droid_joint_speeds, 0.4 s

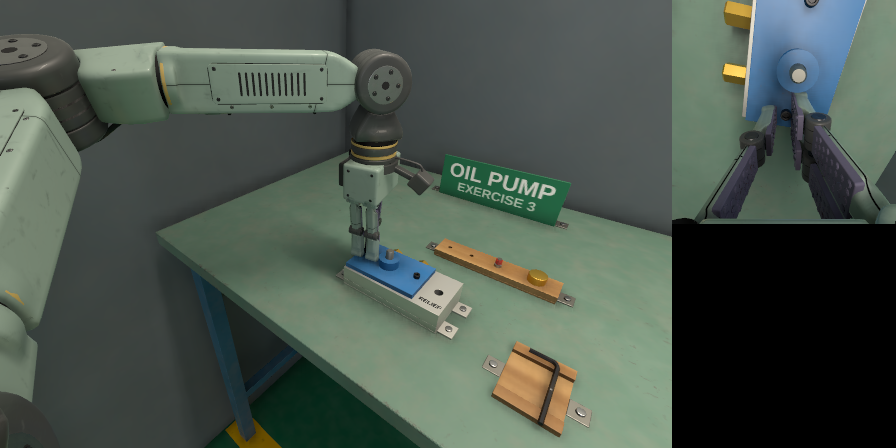R joints -34 108 86 107 72 88 39, 666 -175 64, 0 0 -100, -93 37 0, 13. Torso joints 619. Camera 221 -183 373, 85 12 -52, 13 -99 -1

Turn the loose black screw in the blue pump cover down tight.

[0.02, -0.13, -0.09, 0.00, 0.09, 0.12, 1.26, 1.00, 0.000]
